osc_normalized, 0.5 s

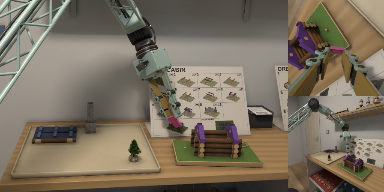R 640 -627 943, -36 -35 -86, 72 48 -50, 31. Base. Camera -664 -278 1355, 95 -17 -25, -17 -98 3

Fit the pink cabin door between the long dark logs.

[0.003, -0.313, -0.016, 0.406, 0.224, 0.340, 0.74, 0.000, 0.000, 0.000]
